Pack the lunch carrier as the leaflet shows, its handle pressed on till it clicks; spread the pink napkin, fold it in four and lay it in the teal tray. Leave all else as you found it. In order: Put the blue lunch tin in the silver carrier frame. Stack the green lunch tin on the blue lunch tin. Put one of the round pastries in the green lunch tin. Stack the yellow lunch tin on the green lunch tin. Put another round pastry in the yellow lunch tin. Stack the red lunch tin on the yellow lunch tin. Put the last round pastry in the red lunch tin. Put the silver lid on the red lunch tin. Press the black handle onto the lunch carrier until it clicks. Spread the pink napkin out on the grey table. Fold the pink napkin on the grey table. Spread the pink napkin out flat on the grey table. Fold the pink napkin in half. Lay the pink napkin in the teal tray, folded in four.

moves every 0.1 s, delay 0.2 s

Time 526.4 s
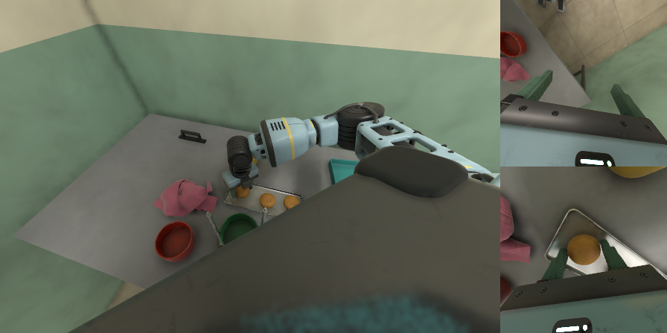C552 R495642333500600500585500552060e570568336 L377562235500600500412500452110e384513159 E471552

hold
hold
R500500500500500500497
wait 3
R500500500500500500497
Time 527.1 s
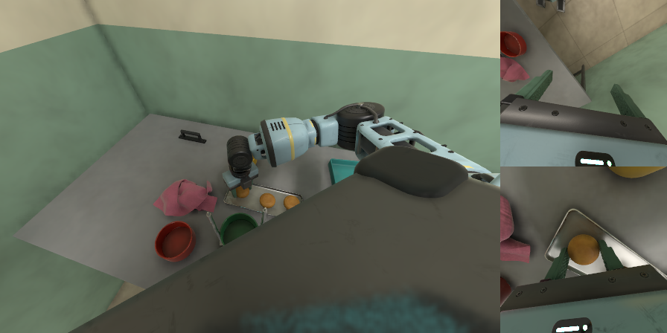C552 R495642333500600500585500552055e570568336 L377562235500600500412500452110e384513159 E471552

R500500500500500500496
R500500500500500500509
R500500500500500500497
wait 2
R500500500500500500496
R500500500500500500509
R500500500500500500497
hold
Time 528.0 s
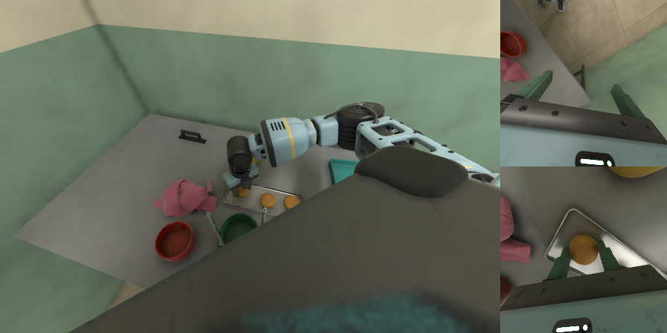C552 R495642333500600500585500552049e570568336 L377562235500600500412500452110e384513159 E471552

hold
R500500500500500500496
R500500500500500500509
R500500500500500500497
R500500500500500500509
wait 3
R500494499
R500487497500499500500
R500478492500498500500
R500471485500497499500
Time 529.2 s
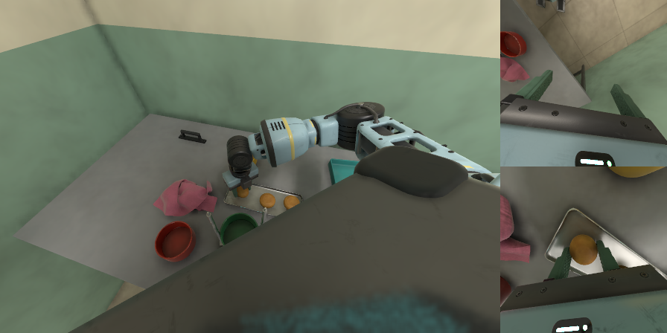C552 R495641333500600500585500552048e570567336 L377562235500600500412500452110e384513159 E471552

R500463479500496499500e499481505
R500460473500495500500e498479505
R501459470500494500500
R501459469500494500500
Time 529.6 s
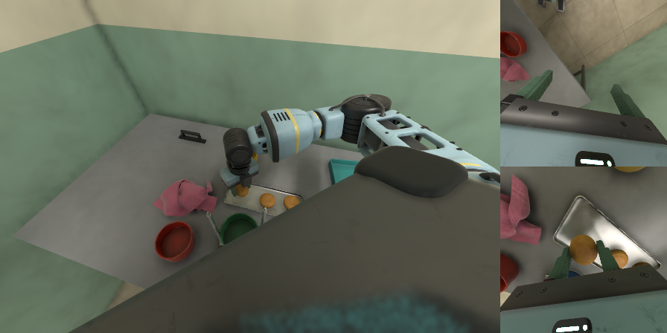C552 R495629327500600500583500556048e571562337 L377561235500600500412500452110e384513159 E471552

R501459469499494499500
R500460469499493499500
R500460469500493500500
R500459468500494500500
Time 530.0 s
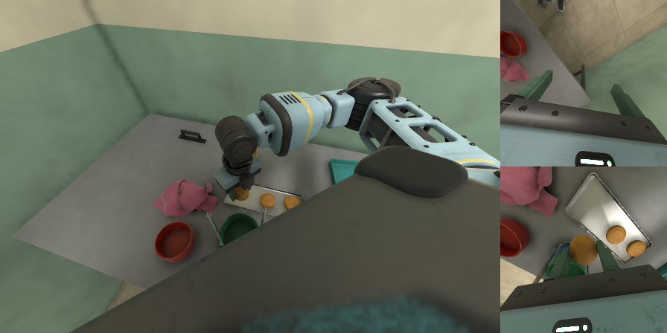C552 R496611313500600500578500563048e569553338 L377561235500600500412500452110e384513159 E471552

R500460469500494499500
R500461470499494499500e481474499
R500464473499494500500
R500469477500495500500
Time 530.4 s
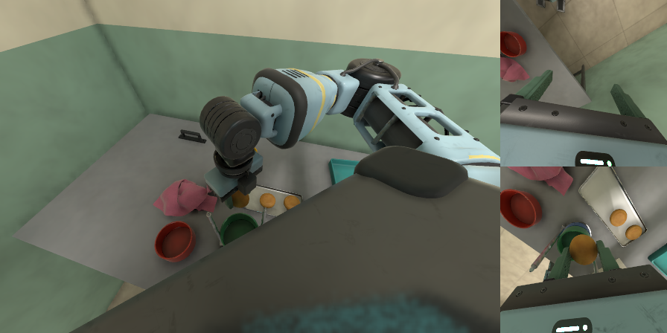C552 R496594300500600501571499570048e561545339 L377561235500600500412500452110e384513159 E471552

R500480483500497500500
R500487490500498500500
R500493495
R500497498
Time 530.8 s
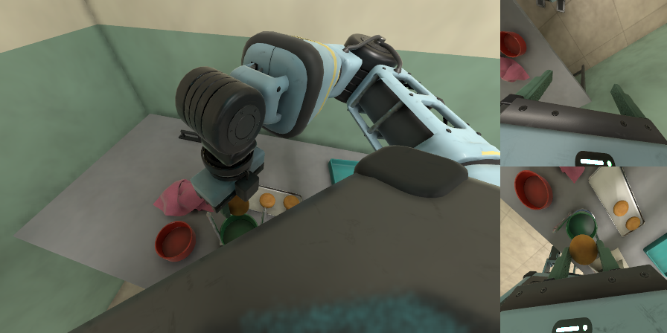C552 R496581290500600501566499575048e555536338 L377562236500600500412500452110e384513159 E471552

R500499499
hold
hold
R500505500
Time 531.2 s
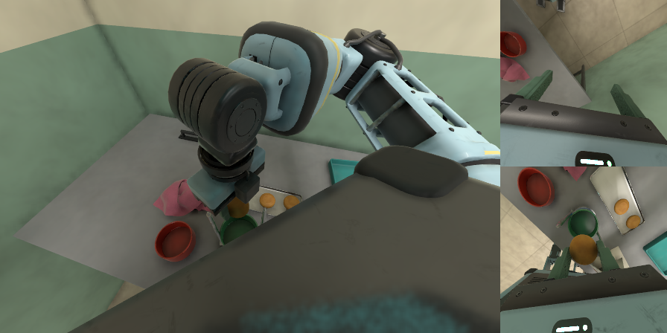C552 R496579288500600501566499575048e554535338 L377562236500600500412500452110e384513159 E471552

R500511500499500500500
R500524499
R499536499
R499544499
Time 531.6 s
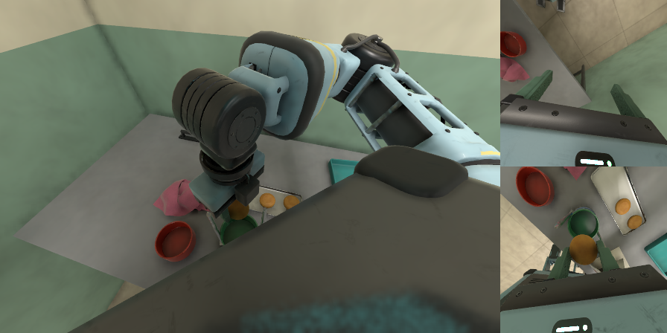C552 R496582288500600500566500575048e554536338 L377562236500600500412500452110e384513159 E471552

R500547500e502527501
R501549500e503527500
R500548500
R500544499
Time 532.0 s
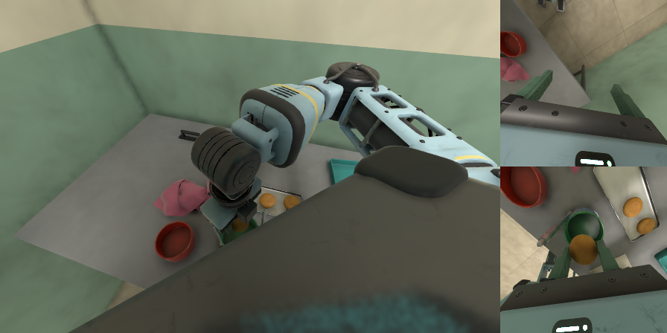C552 R495602288501600500566500576048e554547338 L377562235500600500412500452110e384513159 E471552

R500540499
R500533500
R500526500
R500518500
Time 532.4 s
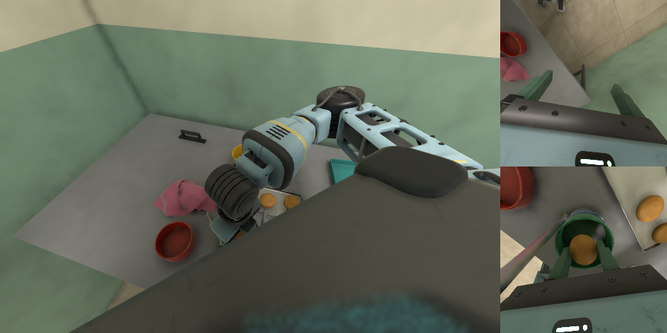C552 R495620288500600500566500576048e554559337 L377561235500600500412500452110e384513159 E471552

R500510500
R500504500
hold
hold
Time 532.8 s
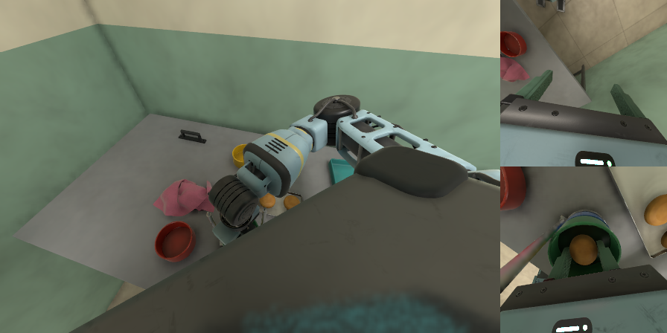C552 R496627288500600500566500576048e555564336 L377561235500600500412500452110e384513159 E471552

R500500500499499500515
hold
R500499500500500500500
hold
R500499500
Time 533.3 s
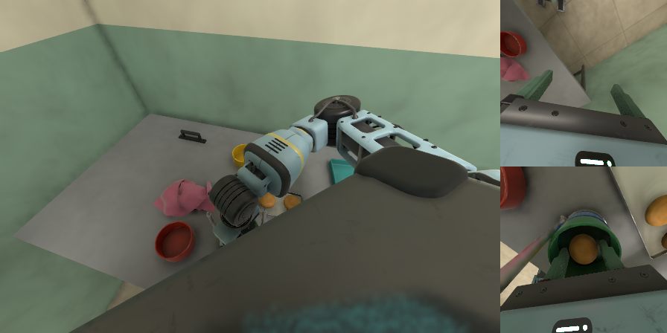C552 R496627288500600499565500576063e555564336 L377561235500600500412500452110e384513159 E471552

R500493500
R500484500
R500471501
R500459501
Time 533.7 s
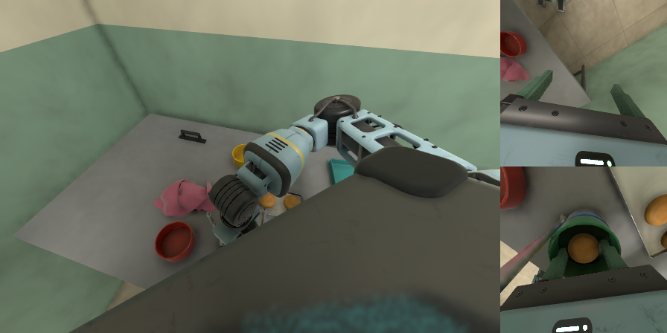C552 R496626288500600500565500576063e555563337 L377561235500600500412500452110e384513159 E471552

R500451500
R500450500
R500450500e498466502
R500450501
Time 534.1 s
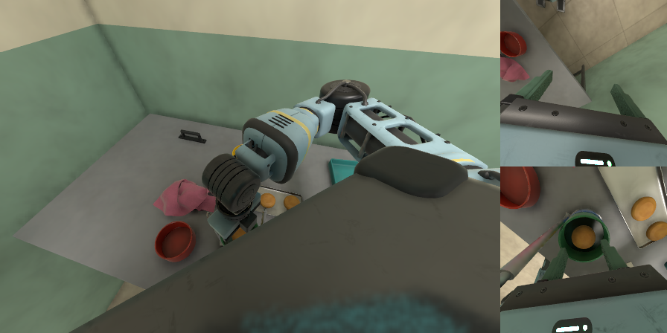C552 R496610288500600500565500576063e555554338 L377561235500600500412500452110e384513159 E471552

R500449501
R500452500
R499461500
R499473500
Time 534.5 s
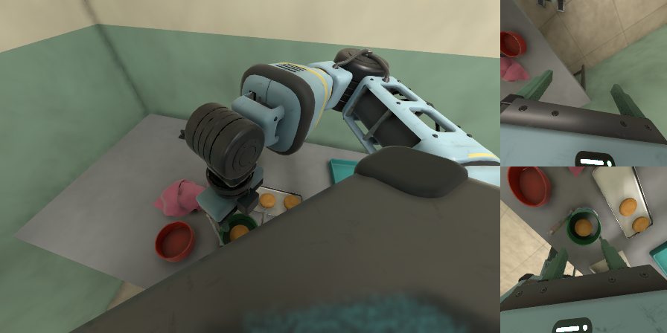C552 R496588288500600500565500576063e554540338 L377561235500600500412500452110e384513159 E471552

R500486500
hold
hold
hold
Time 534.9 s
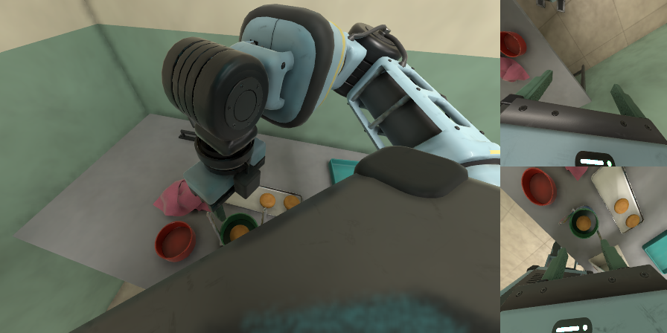C552 R496575288500600499565500576063e554533338 L377561235500600500412500452110e384513159 E471552

hold
hold
R499500500
hold
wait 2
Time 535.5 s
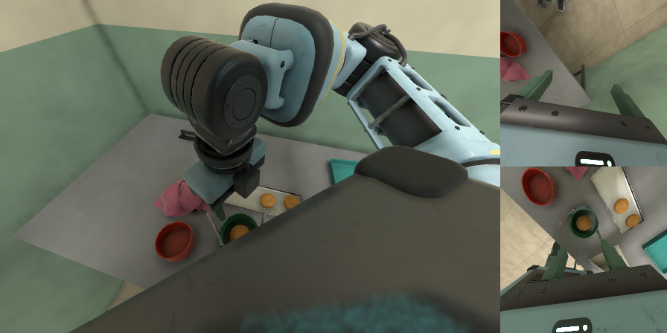C552 R495575288500600499565501576063e553533338 L377561235500600500412500452110e384513159 E471552

R501503506
R502507513500501500497
R503512524500502500500
R505516533501502500496e525511502
R506520541501502500500e531514502
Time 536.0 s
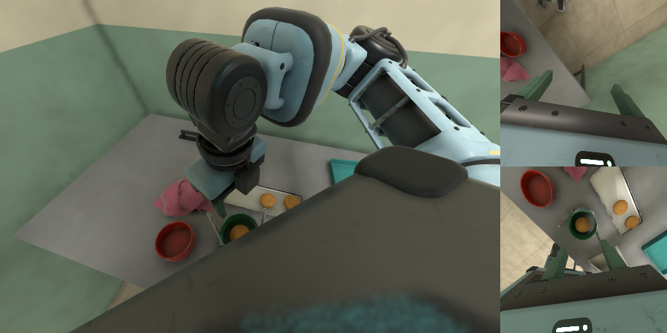C552 R496576291500600499566501575062e556535338 L377561235500600500412500452110e384513159 E471552

R506521546500503500500e531515500
R507523548500503500500
R506522547501502500495
R507523547501502500500
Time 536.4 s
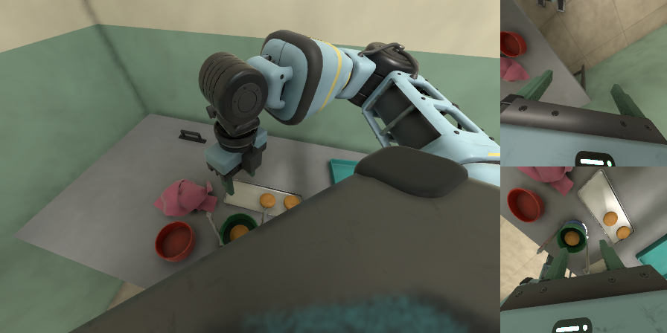C552 R498585308500600499568500573058e568541339 L377562235500600500412500452110e384513159 E471552

R506522548500503500500
R506523548500503500500
R506523547501503500495
R507522547501503500500
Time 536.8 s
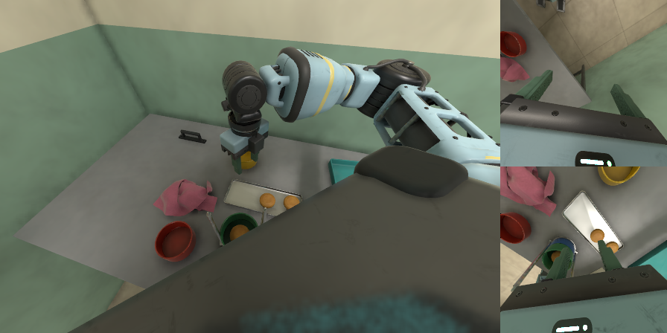C552 R501594328500600499571500571053e577547338 L377562236500600500412500452110e384513159 E471552

R506522547501503500500e503505499
R506523548501503500500
R506522548501503501495
R506522548
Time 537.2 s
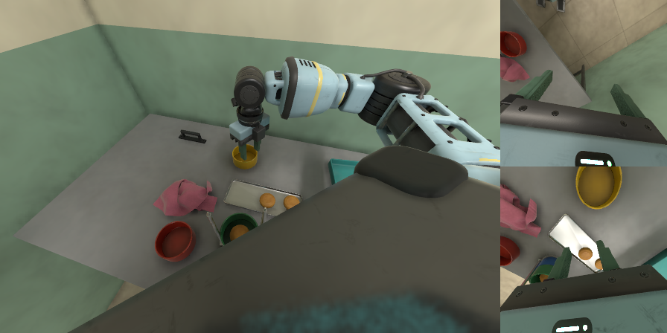C552 R504604349501600500574500567048e579551337 L377562236500600500412500452110e384513159 E471552

R506522547501502500500
R505521543501503500500
R504518537501503500497
R502512527
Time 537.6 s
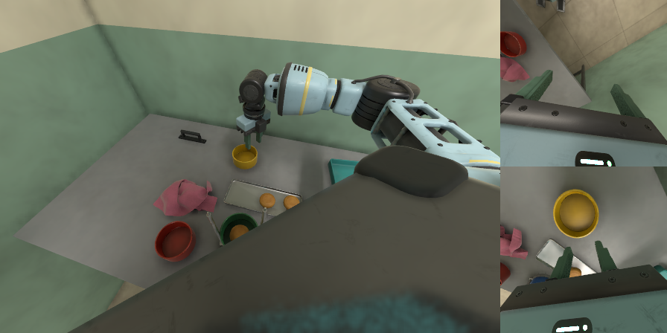C552 R507614369500600500576500565043e576555337 L377562236500600500412500452110e384513159 E471552

R501507516
R500503508
R499501503
hold
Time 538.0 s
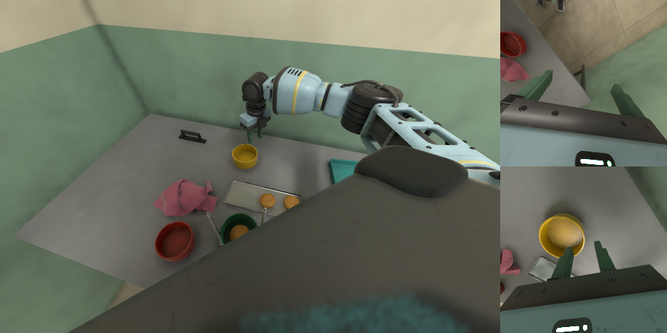C552 R509620381501600500578499563040e571557338 L377562236500600500412500452110e384513159 E471552

hold
R499505501
R499512501499501500494
R498520501
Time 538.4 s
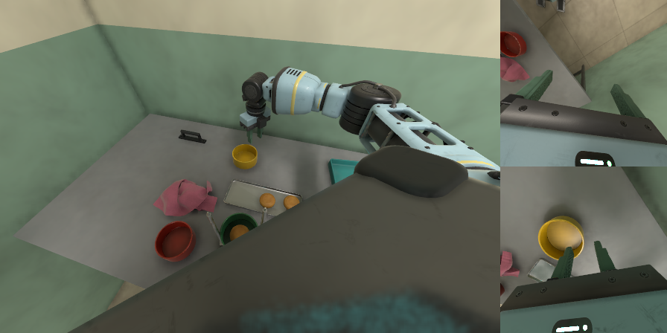C552 R508620382500600501578499563040e571557338 L377562236500600500412500452110e384513159 E471552

R498524501500500500490e494508500
R498526501500500501500e495508499
R499524500500500501488
R500519500
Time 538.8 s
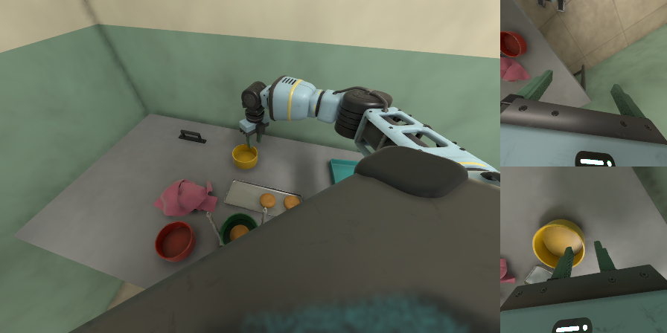C552 R508629383500600500578500562040e569560337 L377562235500600500412500452110e384513159 E471552

R501515500
R500506500
R499502499
hold
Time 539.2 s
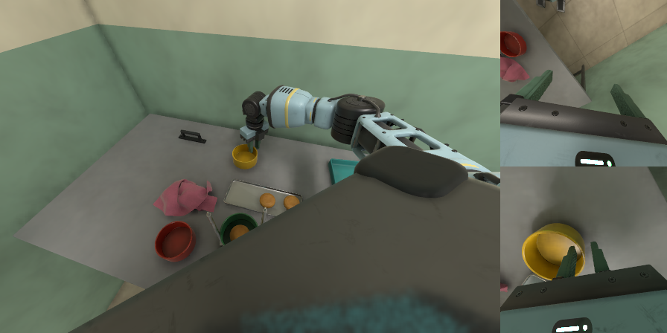C552 R508636383500600500578500562028e567564337 L377562235500600500412500452110e384513159 E471552

R500500500500500500472
hold
hold
hold
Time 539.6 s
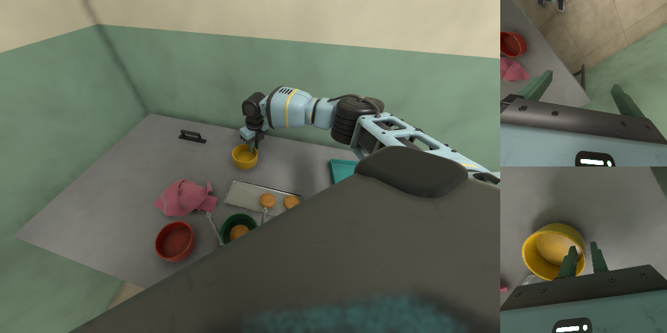C552 R507636383500600500578500562018e567564337 L377562235500600500412500452110e384513159 E471552

R500500500
hold
hold
hold
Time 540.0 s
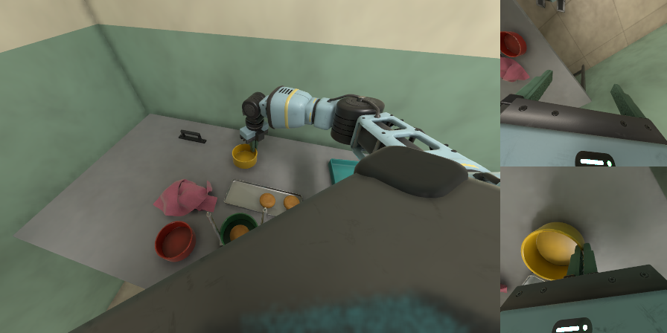C552 R507636383500600500578500562004e567564337 L377562235500600500412500452110e384513159 E471552

R500493499
R499485497500499500500
R498472492500496500500
R498463485500493500500
R497455479500491500500
R497452474499490500500e515478502
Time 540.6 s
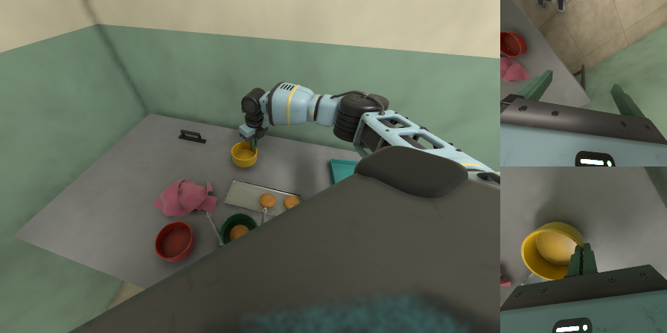C552 R507630381500600500577500564004e569562337 L377562235500600500412500452110e384513159 E471552

R496452471499489500500e512477501
R496452470499488500500e510479500
R495451471499487500500e507479500
R496453471499487500500
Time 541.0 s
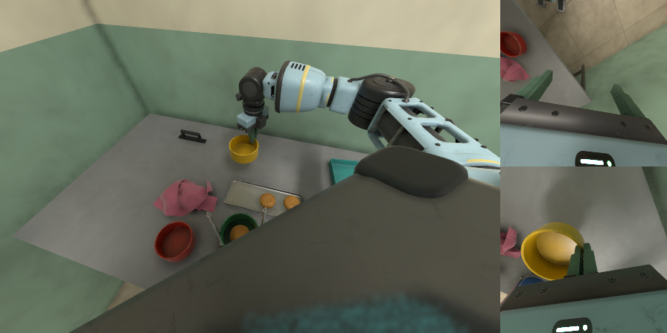C552 R506611370500600500566500575004e576553338 L377561235500600500412500452110e384513159 E471552

R496451471500488500500
R496451471500488500500
R495451471499488500500
R495453471499488500500e495476499
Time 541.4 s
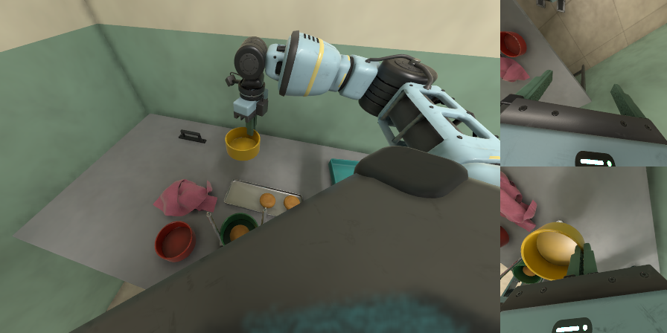C552 R504590358500600501551500586004e578544337 L377561235500600500412500452110e384513159 E471552

R495455470499488500500
R495460468499488500500
R494472464499488500500
R494485459500488500500
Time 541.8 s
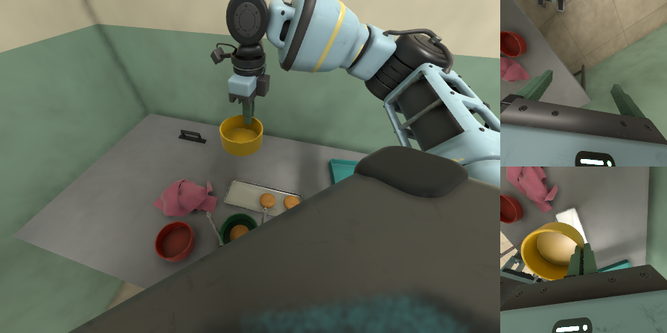C552 R502570345500600500535500594004e576535337 L377562235500600500412500452110e384513159 E471552

R493499453500488500500
R493508449499488500500e487498501
R493513447499488500500e484499501
R493514448499488500500e479500501
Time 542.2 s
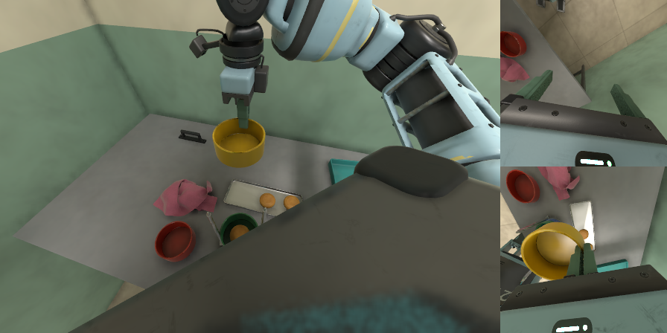C552 R499562328500600501517499598004e572531337 L377562235500600500412500452110e384513159 E471552

R493513451499489500500e476501501
R493513456499490500500e474501500
R495508468499493500500
R497505481499496500500
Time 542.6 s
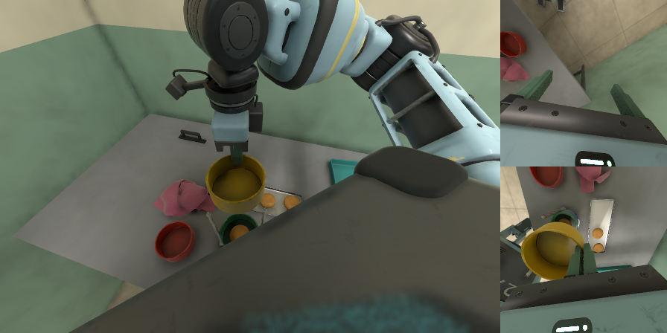C552 R496568306500600501500499600004e564531338 L377561235500600500412500452110e384513159 E471552

R499503491499498500500
R500501496
R500500498500499500500
hold
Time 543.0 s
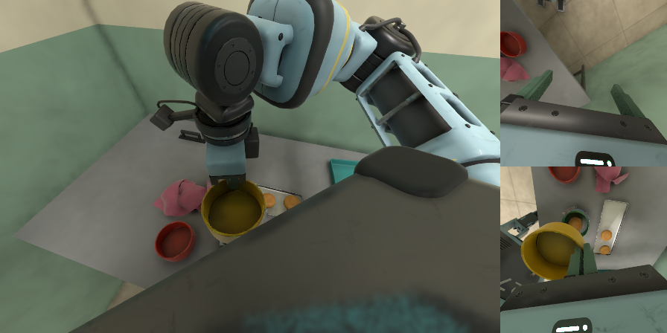C552 R495571296500600500492500600004e558531338 L377561235500600500412500452110e384513159 E471552

hold
hold
R500504500
R500508500
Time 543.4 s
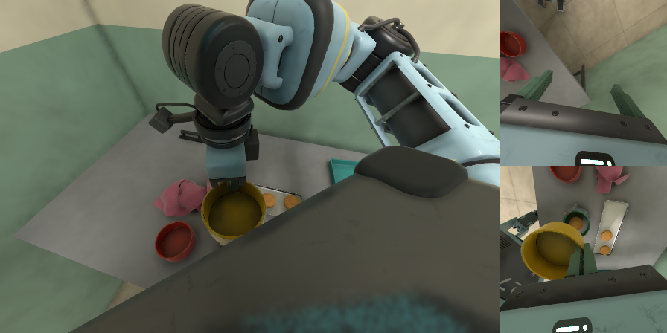C552 R495571295500600500491500600004e557531338 L377561235500600500412500452110e384513159 E471552

R500513500499500500500
R499518500
R499528502
R499537505e504519502
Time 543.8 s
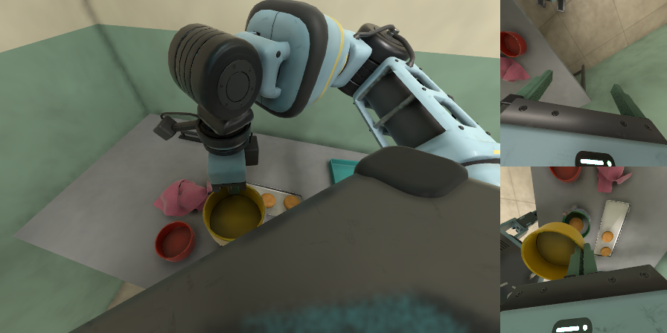C552 R495576295500600500491500600004e558533338 L377561235500600500412500452110e384513159 E471552

R500544509
R500547511
R500547509
R499544506
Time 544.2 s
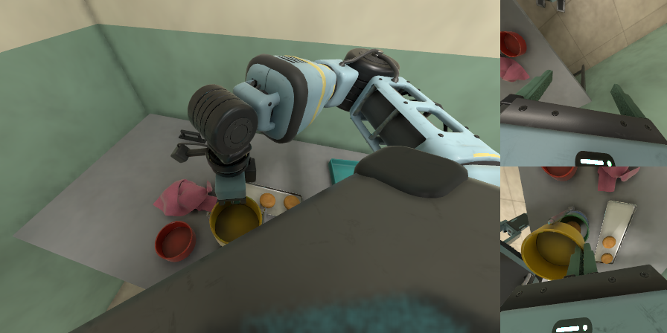C552 R494592298501600500491500600004e559542339 L377561235500600500412500452110e384513159 E471552

R499533503
R500522501
R500512500
R500507499
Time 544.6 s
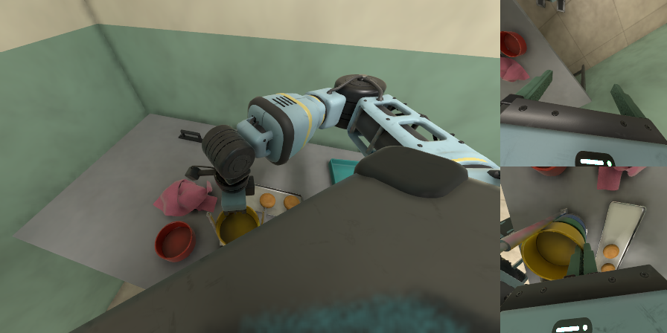C552 R494609301501600500491500600004e561553338 L377561235500600500412500452110e384513159 E471552

hold
hold
hold
hold
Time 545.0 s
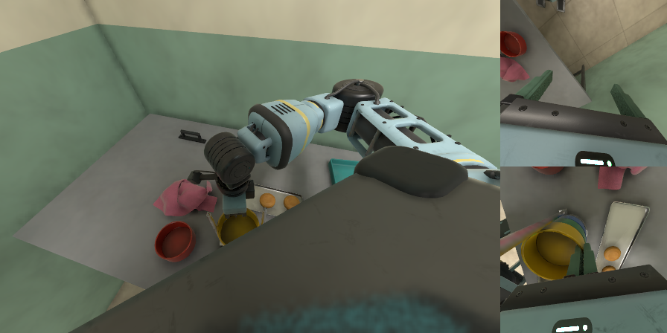C552 R494612301501600500491500600004e561555338 L377561235500600500412500452110e384513159 E471552

hold
hold
hold
R500499499499500501522
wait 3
R500497501
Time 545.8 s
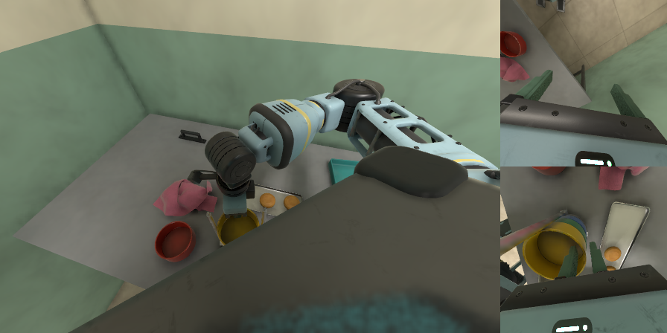C552 R494612300500600500491500600026e562555338 L377561235500600500412500452110e384513159 E471552

R500492501
R500481500
R500468500
R500459500e498473501
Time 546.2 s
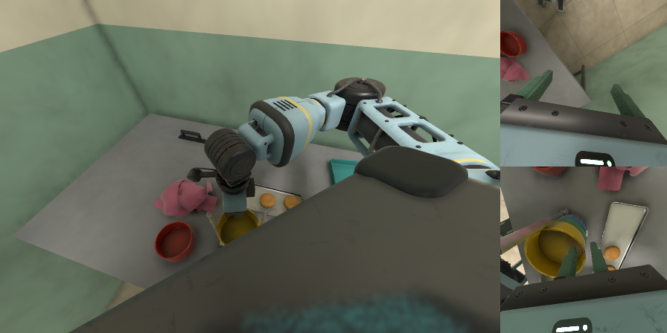C552 R494609301500600499491501600026e562555338 L377561235500600500412500452110e384513159 E471552

R500455500
R500454500
R500454501500500499500
R500460501
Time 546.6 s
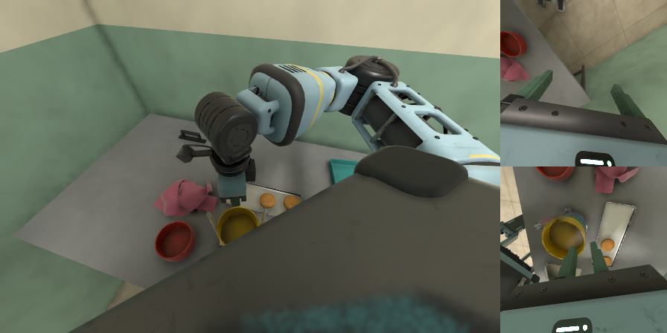C552 R494591301499600499491501600026e561545339 L377562235500600500412500452110e384513159 E471552

R500470500
R500483500
R500492500
hold
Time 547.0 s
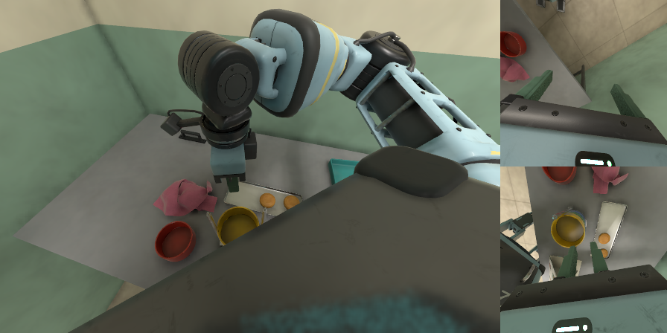C552 R494576301500600499491501600026e560536339 L377562235500600500412500452110e384513159 E471552

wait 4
R500501501
hold
hold
hold
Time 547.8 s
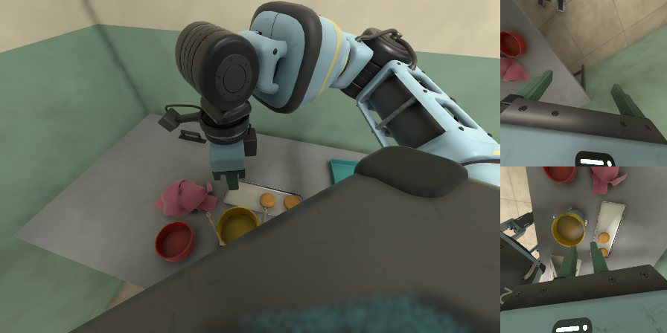C552 R494575301500600499491501600026e560535338 L377562235500600500412500452110e384513159 E471552

R503500503501503500503
R507500506501506500506
R513500511500509500500
R518501516500512500506e527498499
R522503519500516500500
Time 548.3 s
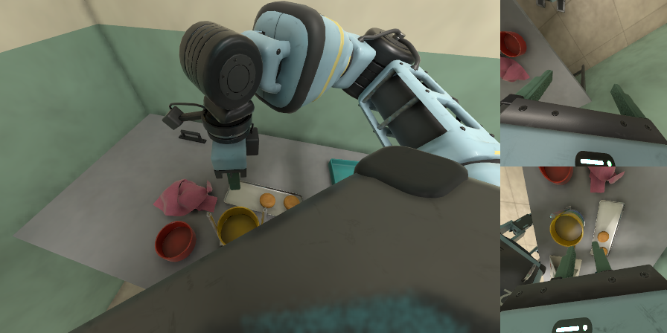C552 R496575302500600500495500600032e562535338 L377562235500600500412500452110e384513159 E471552

R522506519500518500505
R519513517500518500500
R514520513500518500506
R511527510500518499500
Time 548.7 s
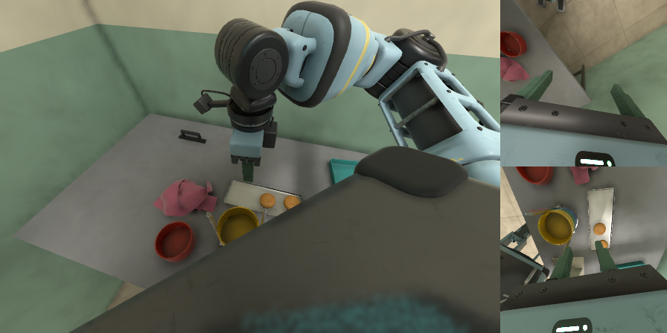C552 R504576309500600500518500598043e575536338 L377561235500600500412500452110e384513159 E471552

R509531508500518500505
R508533507500518500500
R508533507501518500506
R508533507501518500500
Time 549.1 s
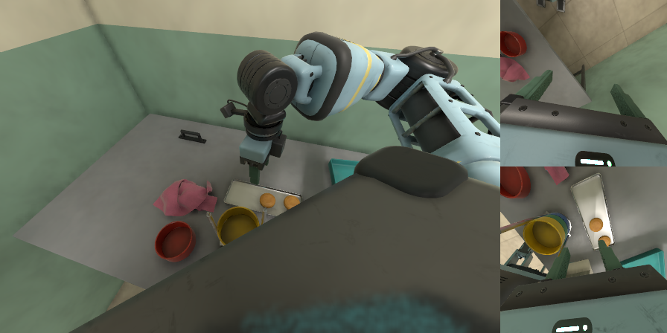C552 R510587314500600500543500590054e583542336 L377561235500600500412500452110e384513159 E471552

R508533507500518500505e512512496
R508532507500518500500
R509532507500518500505
R508532506500518500500
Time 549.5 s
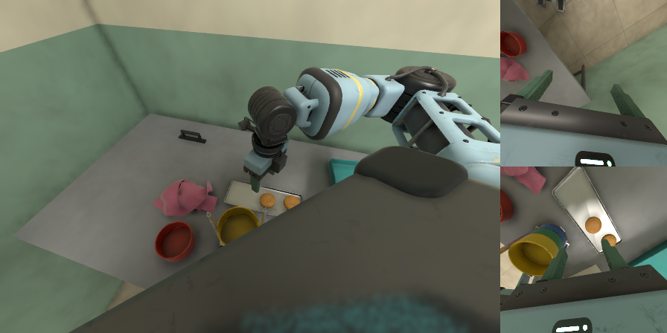C552 R513602317500600500566500575065e588548335 L377561235500600500412500452110e384513159 E471552

R508532507500518500505
R508530507500516500500
R506526506501514500500
R504518504501510500500
